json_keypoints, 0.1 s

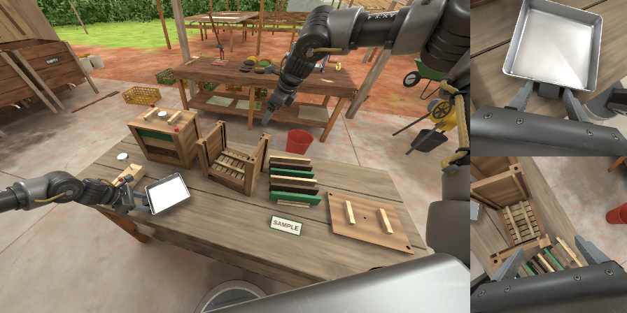R 648 -257 1160, 31 13 -94, 69 -71 13, 100. L 541 313 842, 19 -46 -87, -93 -37 0, 60. Base. Head -11 45. Camera 130 -15 1478, 69 -13 -71, -18 -98 0
{"right": {"points": [610.4, -272.8, 1273.3, 606.6, -214.3, 1152.8, 688.8, -299.7, 1167.9]}, "left": {"points": [518.2, 368.6, 945.7, 504.2, 298.3, 841.6, 578.0, 328.1, 841.9]}, "base": [0.0, 0.0, 0.000], "head": [-0.184, 0.788]}

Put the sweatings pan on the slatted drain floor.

{"right": {"points": [610.6, -273.2, 1273.0, 606.7, -214.6, 1152.5, 688.9, -300.1, 1167.6]}, "left": {"points": [518.2, 368.6, 945.6, 522.7, 305.8, 841.5, 559.5, 320.6, 841.7]}, "head": [-0.185, 0.788]}
